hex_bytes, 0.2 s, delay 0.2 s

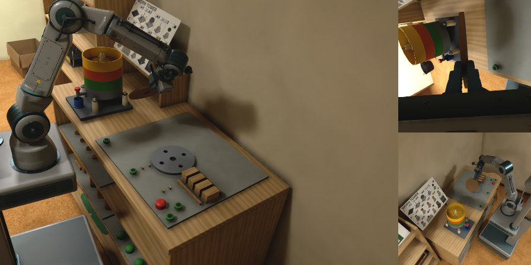R -109 635 1209, -38 72 59, 39 70 -60, 7. Camera 942, 6 57 82, 99 -11 0

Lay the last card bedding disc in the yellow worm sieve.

79E60D98F95E82A80EFFF
